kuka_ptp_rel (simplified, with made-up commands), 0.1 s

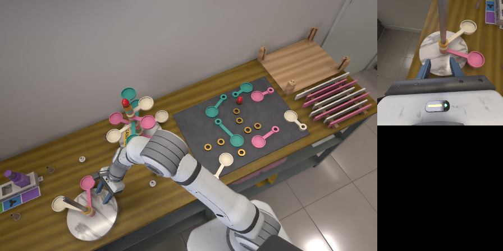R joints -35 43 106 77 42 45, 446 453 133, -18 68 -71, 96 26 1, 47. Torso joints 611. Base. Camera 33 199 1193, 46 -17 -87, -42 -91 -5

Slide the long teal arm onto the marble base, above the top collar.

PTP_REL {A1 2.18, A2 -1.13, A3 1.14, A4 -4.00, A5 2.11, A6 -0.73}
